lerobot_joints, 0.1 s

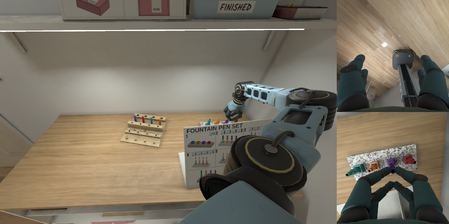R joints 84 105 -108 67 -83 61 -75, 238 -743 132, 5 -13 -99, -80 -60 4, 5, tips 19 -11 130, 19 10 132, -19 7 130, -19 -4 131. L joints 116 42 -101 86 -71 99 -47, 509 213 387, 0 0 -100, 0 -100 0, 112, tips 19 66 131, 19 -66 131, -19 -66 131, -19 66 131. Torso joints 772. Base. Head -46 41. Camera 111 -62 680, 52 -54 -66, -72 -70 0
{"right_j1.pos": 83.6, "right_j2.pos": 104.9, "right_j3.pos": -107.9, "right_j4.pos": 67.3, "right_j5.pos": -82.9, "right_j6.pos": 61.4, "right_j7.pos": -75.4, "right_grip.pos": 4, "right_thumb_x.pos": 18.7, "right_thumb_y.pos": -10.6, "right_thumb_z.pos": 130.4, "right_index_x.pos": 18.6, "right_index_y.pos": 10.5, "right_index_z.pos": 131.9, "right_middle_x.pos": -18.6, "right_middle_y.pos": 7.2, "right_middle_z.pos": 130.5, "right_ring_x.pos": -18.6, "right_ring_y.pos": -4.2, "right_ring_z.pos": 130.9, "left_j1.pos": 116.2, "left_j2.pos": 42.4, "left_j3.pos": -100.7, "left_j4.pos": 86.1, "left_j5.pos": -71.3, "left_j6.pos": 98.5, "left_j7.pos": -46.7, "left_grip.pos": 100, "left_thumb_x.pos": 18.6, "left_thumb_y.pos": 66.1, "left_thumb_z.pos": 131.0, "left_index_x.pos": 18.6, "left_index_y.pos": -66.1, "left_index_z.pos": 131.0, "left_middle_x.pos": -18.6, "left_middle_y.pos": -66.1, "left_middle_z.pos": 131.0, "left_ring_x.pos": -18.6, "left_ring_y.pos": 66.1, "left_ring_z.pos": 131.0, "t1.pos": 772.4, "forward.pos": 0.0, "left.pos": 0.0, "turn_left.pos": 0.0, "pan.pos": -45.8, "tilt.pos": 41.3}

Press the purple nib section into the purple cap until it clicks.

{"right_j1.pos": 82.5, "right_j2.pos": 103.9, "right_j3.pos": -108.8, "right_j4.pos": 67.5, "right_j5.pos": -83.9, "right_j6.pos": 60.1, "right_j7.pos": -73.6, "right_grip.pos": 0, "right_thumb_x.pos": 18.7, "right_thumb_y.pos": -2.3, "right_thumb_z.pos": 126.9, "right_index_x.pos": 18.6, "right_index_y.pos": -2.2, "right_index_z.pos": 126.6, "right_middle_x.pos": -18.6, "right_middle_y.pos": -3.0, "right_middle_z.pos": 125.4, "right_ring_x.pos": -18.6, "right_ring_y.pos": 6.1, "right_ring_z.pos": 126.0, "left_j1.pos": 116.2, "left_j2.pos": 42.4, "left_j3.pos": -100.7, "left_j4.pos": 86.2, "left_j5.pos": -71.3, "left_j6.pos": 98.5, "left_j7.pos": -46.7, "left_grip.pos": 100, "left_thumb_x.pos": 18.6, "left_thumb_y.pos": 66.1, "left_thumb_z.pos": 131.0, "left_index_x.pos": 18.6, "left_index_y.pos": -66.1, "left_index_z.pos": 131.0, "left_middle_x.pos": -18.6, "left_middle_y.pos": -66.1, "left_middle_z.pos": 131.0, "left_ring_x.pos": -18.6, "left_ring_y.pos": 66.1, "left_ring_z.pos": 131.0, "t1.pos": 772.4, "forward.pos": 0.0, "left.pos": 0.1, "turn_left.pos": 0.0, "pan.pos": -45.7, "tilt.pos": 41.3}
